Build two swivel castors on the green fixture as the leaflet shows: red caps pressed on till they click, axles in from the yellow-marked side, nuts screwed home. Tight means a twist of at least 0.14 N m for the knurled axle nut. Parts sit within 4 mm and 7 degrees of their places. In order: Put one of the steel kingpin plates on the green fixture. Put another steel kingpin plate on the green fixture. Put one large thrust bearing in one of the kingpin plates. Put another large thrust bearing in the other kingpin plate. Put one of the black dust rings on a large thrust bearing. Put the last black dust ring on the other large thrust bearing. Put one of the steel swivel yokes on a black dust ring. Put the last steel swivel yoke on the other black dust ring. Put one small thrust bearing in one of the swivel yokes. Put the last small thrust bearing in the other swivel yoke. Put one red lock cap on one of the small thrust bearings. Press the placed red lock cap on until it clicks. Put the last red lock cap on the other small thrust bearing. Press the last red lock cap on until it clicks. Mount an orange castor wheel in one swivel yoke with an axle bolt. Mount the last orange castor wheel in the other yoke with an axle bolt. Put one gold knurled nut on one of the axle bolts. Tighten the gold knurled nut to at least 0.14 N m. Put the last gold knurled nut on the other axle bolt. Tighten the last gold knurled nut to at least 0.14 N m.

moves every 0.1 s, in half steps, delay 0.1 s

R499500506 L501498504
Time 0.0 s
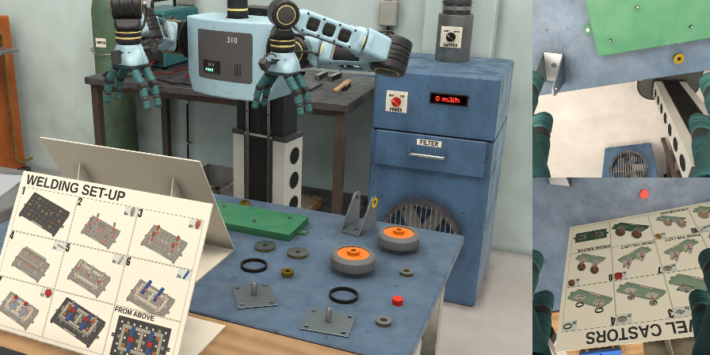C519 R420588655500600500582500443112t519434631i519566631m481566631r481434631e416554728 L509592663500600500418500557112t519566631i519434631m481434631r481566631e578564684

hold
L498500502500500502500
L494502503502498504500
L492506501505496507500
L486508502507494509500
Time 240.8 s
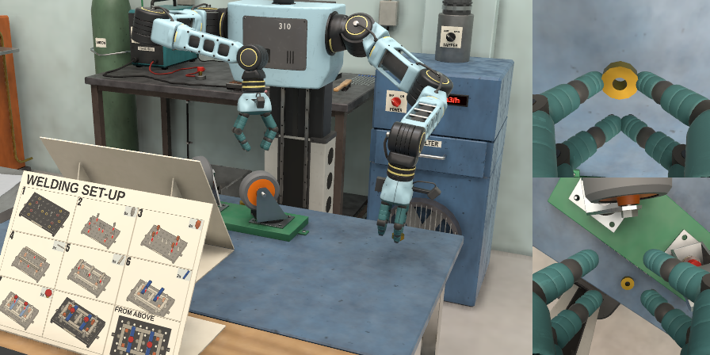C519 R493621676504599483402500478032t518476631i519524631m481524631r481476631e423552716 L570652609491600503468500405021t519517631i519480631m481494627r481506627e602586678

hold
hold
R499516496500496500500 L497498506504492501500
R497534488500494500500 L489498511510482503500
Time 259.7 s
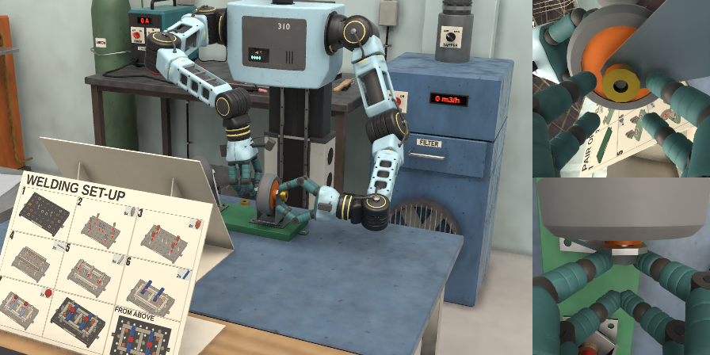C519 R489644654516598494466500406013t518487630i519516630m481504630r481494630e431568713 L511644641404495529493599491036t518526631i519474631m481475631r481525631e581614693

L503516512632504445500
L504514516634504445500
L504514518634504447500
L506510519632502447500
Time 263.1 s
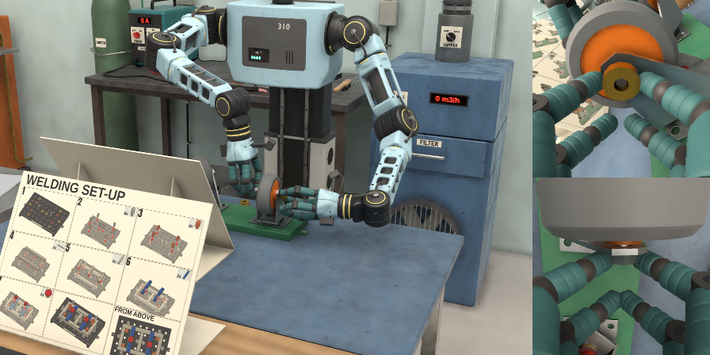C519 R489644654516598494466500406013t518487630i519516630m481504630r481494630e431568713 L512648642404505528522573565023t518519631i519480631m481490628r481509628e586613693

L498478496365498551500t500487496i500519493m500506498r500495498
L500476500365498551500m500504498r500496498e475512507
L501476504365498551500e475512507
L501478508365498551500e474510505
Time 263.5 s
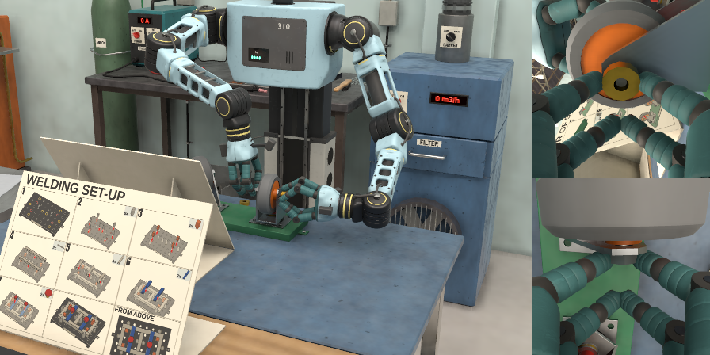C519 R489644654516598494466500406013t518487630i519516630m481504630r481494630e431568713 L512644641403497526496600494022t519519631i519481631m481493627r481507627e583615695

L503480512365498551500e478506501
L504482516365498551500e480504499
L506484519365498551500e482504498
L507488521365498551500
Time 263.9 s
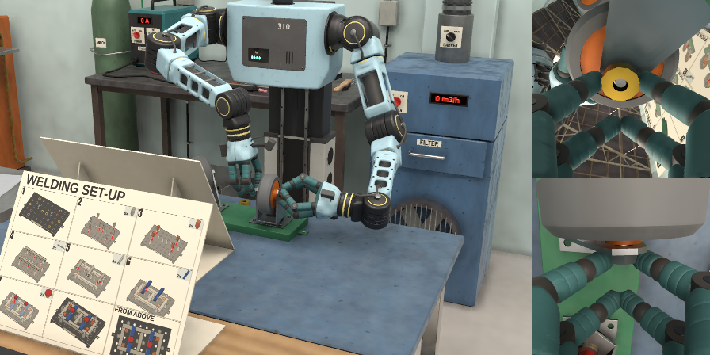C519 R489644654516598494466500406013t518487630i519516630m481504630r481494630e431568713 L512641643405491529471562427022t519518631i519480631m481493627r481507627e580616696

L507492521365498551500
L507498523365498551500
L507502523365498551500
L507506521365498551500
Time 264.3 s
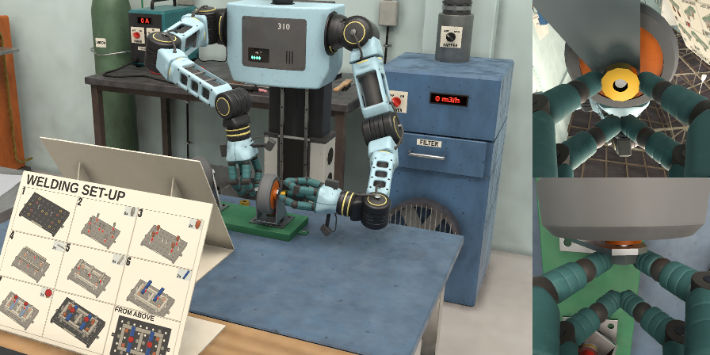C519 R489644654516598494466500406013t518487630i519516630m481504630r481494630e431568713 L513640646408489536465484408022t519518631i519480631m481493627r481507627e578617696

L506510519365498551500
L504514518365498549500
L504516514365498549500e490502499
L503518510365500549500
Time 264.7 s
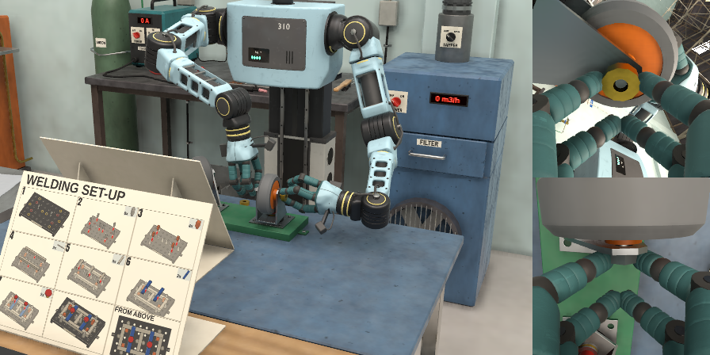C519 R489644654516598494466500406013t518487630i519516630m481504630r481494630e431568713 L514642649409493542479423440022t519518631i519481631m481493627r481507627e577617696

L501520506365500551500
L498520502365498551500
L498520498365498551500
L497518494369498549500
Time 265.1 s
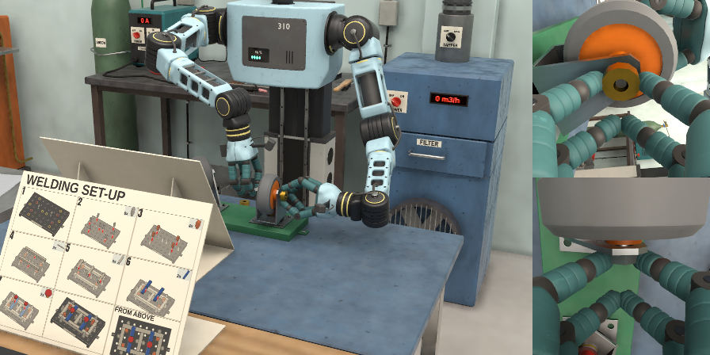C519 R489644654516598494466500406013t518487630i519516630m481504630r481494630e431568713 L514646649410501543510403523021t519518631i519481631m481493627r481507627e576617696

L497514494386498541500
L495508495411498533500t500491497i500514495m500502499r500498499
L498504496444500521500t500497499i500505499m500501500r500499500
Lt500501500i500499500m500499500r500501500
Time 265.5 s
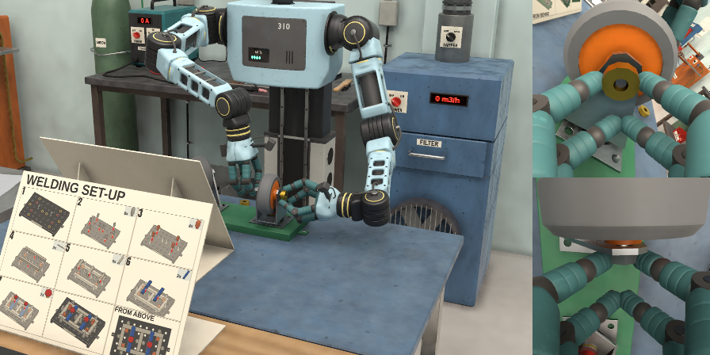C519 R489644654516598494466500406013t518487630i519516630m481504630r481494630e431568713 L514648648408507540528439574022t519518631i519480631m481493627r481507627e576618698

L498500500490500503500t500503500i500497500m500497500r500503500
L498498502t500505500i500495500m500495500r500505500e492502499
Lt500508499i500492499m500487502r500513502
Li500496499m500486503r500514503
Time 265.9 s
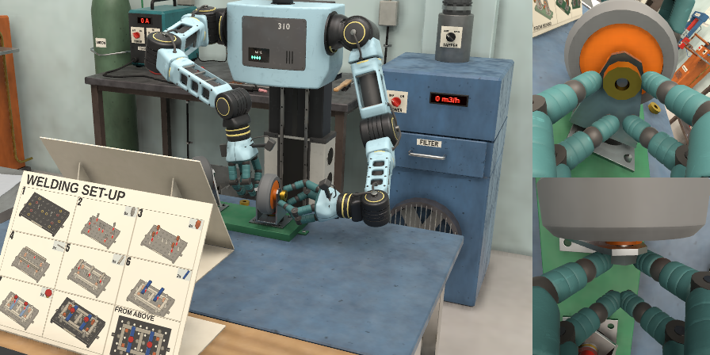C519 R489644654516598494466500406013t518487630i519516630m481504630r481494630e431568713 L514649648408507539529445578028t519522632i519478632m481491627r481509627e576618697

Lt500503499m500487503r500513503
Lr500509502
L502496504511500495500t500499500m500495501
L505494505533500488500m500497501r500503501
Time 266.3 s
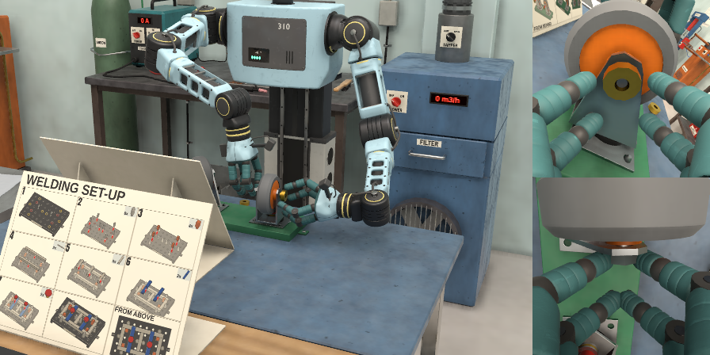C519 R489644654516598494466500406013t518487630i519516630m481504630r481494630e431568713 L514648648408507539529445578037t519527630i519474631m481477630r481524630e576618698

L505492509561500476500
L505488511594502464500
L503482512615502455500
L503478508629502451500
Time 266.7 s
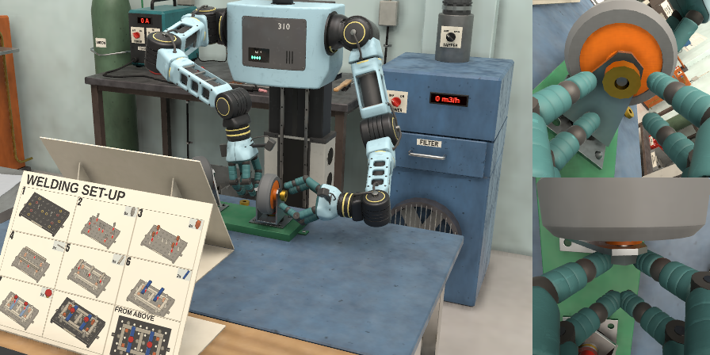C519 R489644654516598494466500406013t518487630i519516630m481504630r481494630e431568713 L515647649409505542519416551036t519527631i519474631m481474631r481526631e576618697

L501478506633502451500e495496493
L500478502635502449500e493498493
L498478498635502449500e493498495
L497478494633502449500
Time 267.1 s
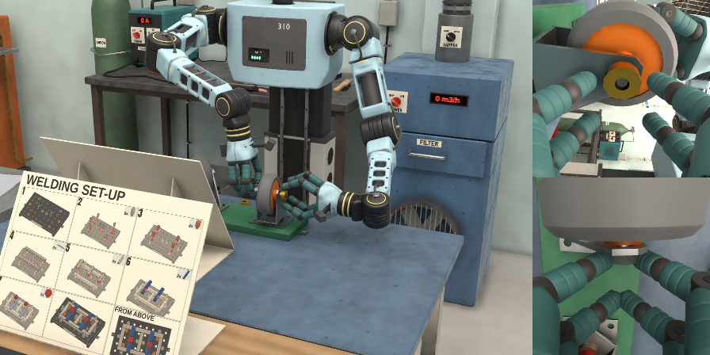C519 R489644654516598494466500406013t518487630i519516630m481504630r481494630e431568713 L515644649410497544492403478036t519526631i519474631m481474631r481526631e576617696

L495480491633502449500
L495484489633502449500
L492488487635502449500
L492492485635502449500
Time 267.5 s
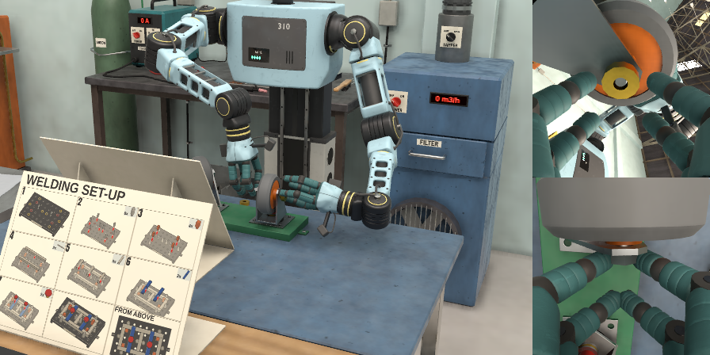C519 R489644654516598494466500406013t518487630i519516630m481504630r481494630e431568713 L514641647409491540469451418036t519526631i519474631m481474631r481526631e577617696

L492496483635500449500
L494500483635500449500e506498499
L494506485635502451500e506498499
L494510487635502451500e508498499
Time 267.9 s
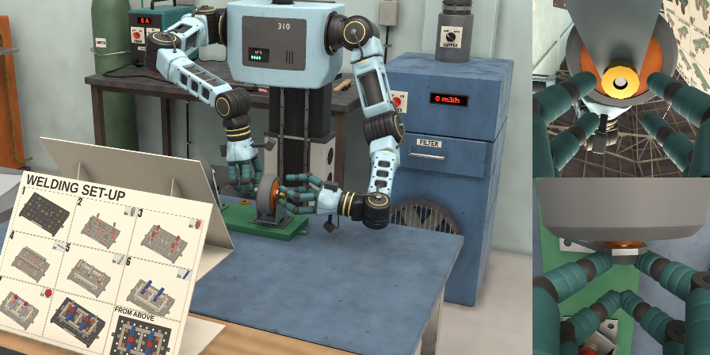C519 R489644654516598494466500406013t518487630i519516630m481504630r481494630e431568713 L513640644406490532466532411036t519526631i519474631m481474631r481526631e579616696

L493512489633502449500e512496497
L495514491633502449500
L495516495633502449500
L498520500635502449500
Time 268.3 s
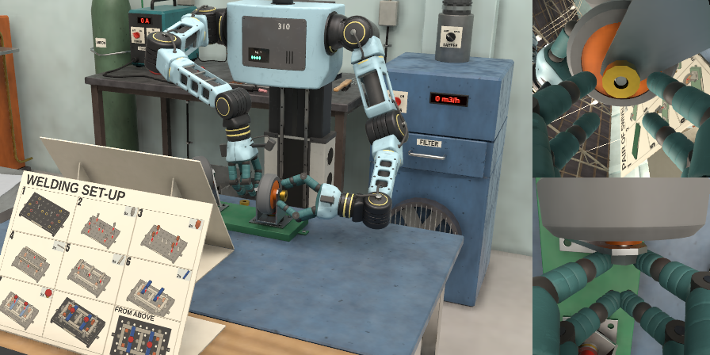C519 R489644654516598494466500406013t518487630i519516630m481504630r481494630e431568713 L512643641404494527484591462036t519526631i519474631m481474631r481526631e581616696

L501520504635500449500
L503520508635500449500
L503516510633502449500
L504514514633502449500e510488487
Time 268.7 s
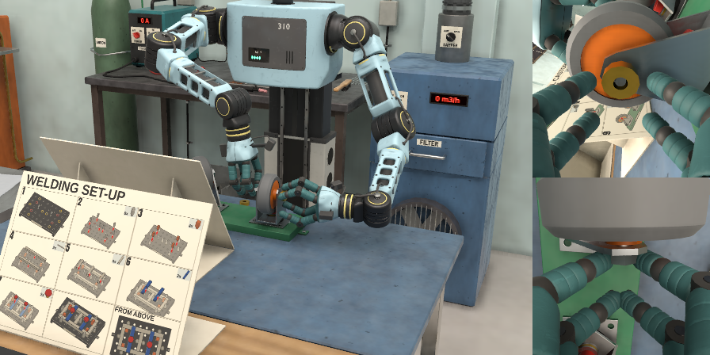C519 R489644654516598494466500406013t518487630i519516630m481504630r481494630e431568713 L512646641403502526512592538036t519526631i519474631m481474631r481526631e585614695

L504512516633502449500
L506510519635502449500
L504506520623502454500
L504502518602502461500
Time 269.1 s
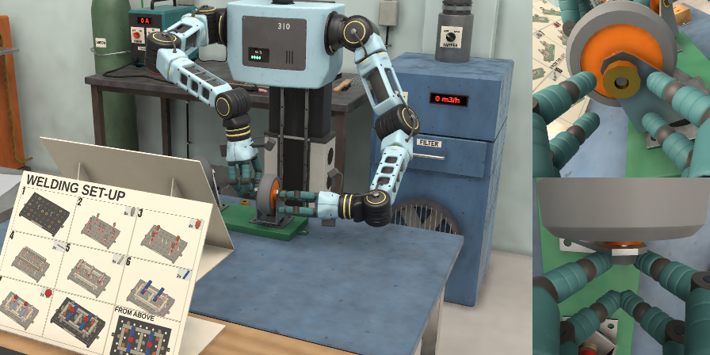C519 R489644654516598494466500406013t518487630i519516630m481504630r481494630e431568713 L513649644405508531532533589036t519526631i519474631m481474631r481526631e587612693

L500498514571500473500
L499498510538500483500
hold
hold
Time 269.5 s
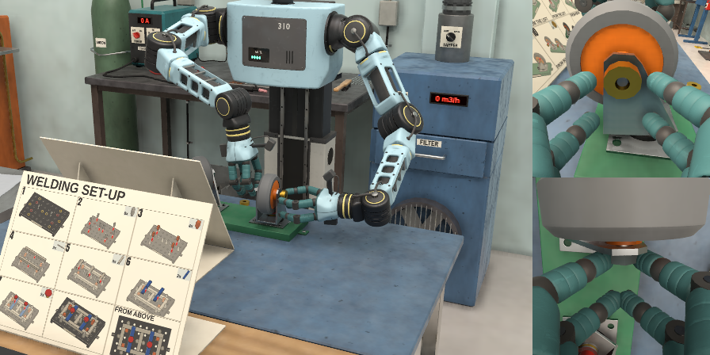C519 R489644654516598494466500406013t518487630i519516630m481504630r481494630e431568713 L513649646407509535534491594036t519526631i519474631m481474631r481526631e588610691

hold
L500498502500500500500
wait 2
L499498504t500495500i500505500m500506500r500494500
L499498504500498500500t500489500i500511500m500512500r500488500
Lt500489500i500511500r500488500
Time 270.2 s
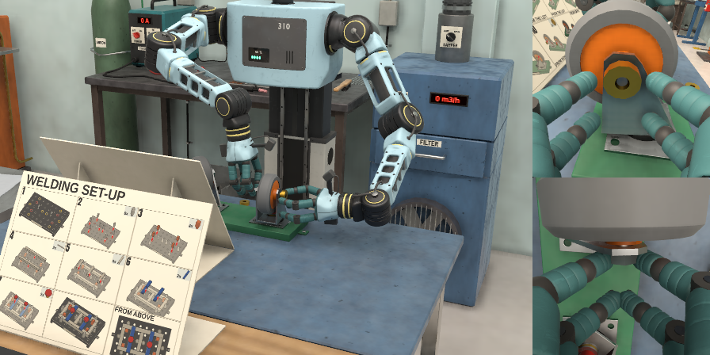C519 R489644654516598494466500406013t518487630i519516630m481504630r481494630e431568713 L513649646407509535534490594033t519524631i519476631m481476631r481524631e589610691

L499496504t500489500i500511500m500511500r500489500
Lt500499499i500503499m500502499r500498499
L499498504t500496498i500510496m500505497r500495497
Rt500512495i499482493m500484491r500516492 Lt500492496i500517493m500510495r500490495
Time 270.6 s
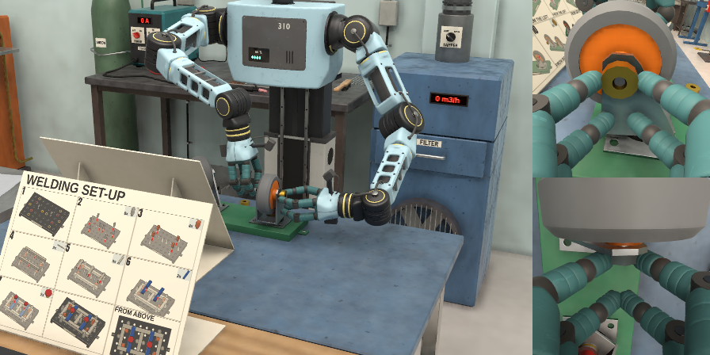C519 R489644654516598494466500406013t518487630i519516630m481504630r481494630e431568713 L513649646406509534533490594024t519519632i519479632m481487631r481513631e589610692

Rt500511495i499484493m500485492r500515492 Lt500490496i500517493m500510495r500490495
Ri499484493 Lt500488496i500518494m500510496r500490496
Ri499484493
Ri499484494 Lr500495498
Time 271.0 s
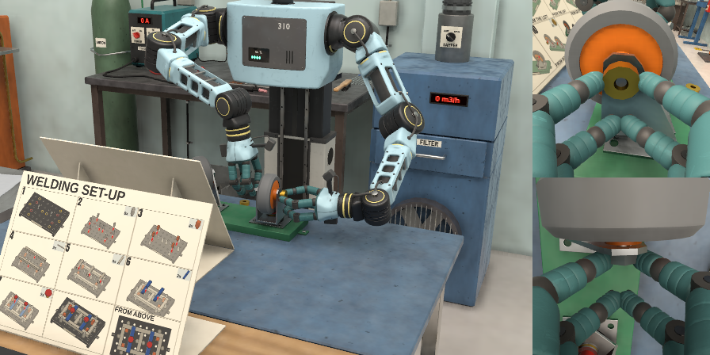C519 R489644654516598494466500406013t518487630i519516630m481504630r481494630e431568713 L513649646406509534533490594022t519519631i519481631m481494627r481506627e589610692

Li500518493m500505498
hold
hold
L498498498477500509500
L496498497452500518500
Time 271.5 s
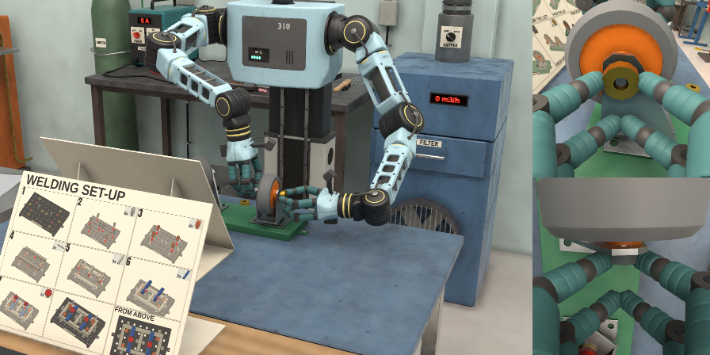C519 R489644654516598494466500406013t518487630i519516630m481504630r481494630e431568713 L513649646406509534533491594022t519519631i519481631m481494627r481506627e589610692

L495496491417498529500
L495492489392498538500e488516514
L494488487375498544500e484518516
L494486487367500547500e480518515
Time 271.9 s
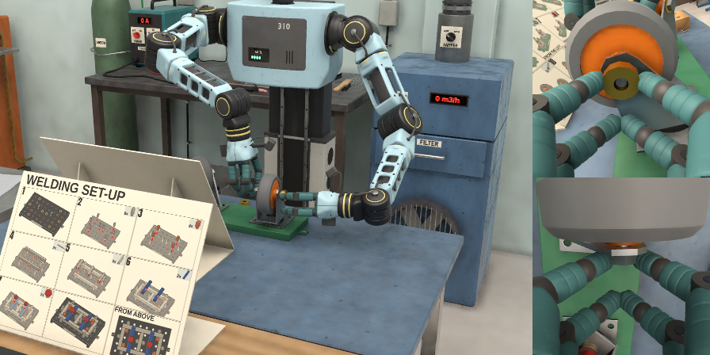C519 R489644654516598494466500406013t518487630i519516630m481504630r481494630e431568713 L513649644405508529530540587022t519519631i519481631m481494627r481506627e589611693

L493482489365500547500
Ri499484494 L495480493365498547500
Ri499484494 L498478496365498547500
Ri499484494 L498476500365498547500
